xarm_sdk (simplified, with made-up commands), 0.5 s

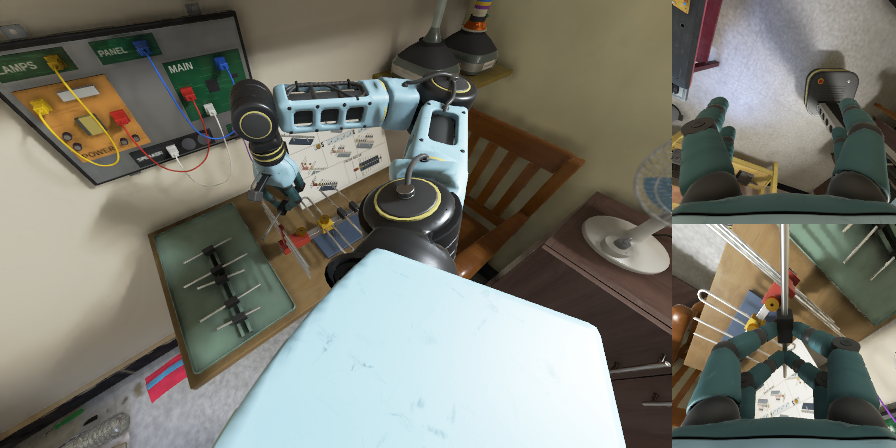R 342 -371 1023, 2 -14 -99, 99 13 0, 9, tips 18 -11 129, 19 14 130, -19 5 130, -19 -4 130. L 304 439 1112, 0 0 -100, 0 -100 0, 112, tips 19 66 131, 19 -66 131, -19 -66 131, -19 66 131. Base. Head -66 52. Camera 82 -69 1417, 25 -56 -79, -91 -41 0
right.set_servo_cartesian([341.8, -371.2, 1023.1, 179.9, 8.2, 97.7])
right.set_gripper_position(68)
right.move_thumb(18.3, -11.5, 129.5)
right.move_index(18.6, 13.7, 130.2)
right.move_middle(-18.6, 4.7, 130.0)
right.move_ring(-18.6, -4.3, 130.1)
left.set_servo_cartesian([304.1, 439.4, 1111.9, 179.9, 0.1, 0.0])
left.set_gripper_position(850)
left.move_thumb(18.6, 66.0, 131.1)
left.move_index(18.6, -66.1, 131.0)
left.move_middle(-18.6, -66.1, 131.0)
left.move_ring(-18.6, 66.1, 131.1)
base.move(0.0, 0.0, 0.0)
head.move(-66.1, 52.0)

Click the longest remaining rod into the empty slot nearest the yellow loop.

right.set_servo_cartesian([264.4, -502.3, 985.7, 179.1, 9.7, 130.4])
right.set_gripper_position(0)
right.move_thumb(18.3, 15.6, 113.5)
right.move_index(18.6, -28.2, 97.3)
right.move_middle(-18.6, -32.8, 96.2)
right.move_ring(-18.6, 33.0, 95.5)
left.set_servo_cartesian([304.1, 439.5, 1112.0, 179.9, 0.0, -0.1])
base.move(0.1, 0.1, 0.0)
